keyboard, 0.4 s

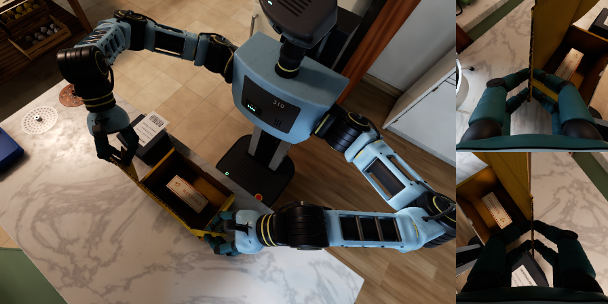R -240 528 233, 14 84 -52, -95 -2 -30, 0, tips 19 -6 130, 19 7 130, -19 7 131, -19 -6 130. L -14 563 59, -74 68 2, 5 2 100, 0, tips 19 6 130, 19 -7 130, -19 -8 130, -19 5 130. Base. Camera 1616, 3 90 43, 100 -3 0

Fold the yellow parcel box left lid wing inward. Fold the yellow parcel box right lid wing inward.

R> d13 f2 w3 k1 e16 L> a1 f2 w15 q16 j1
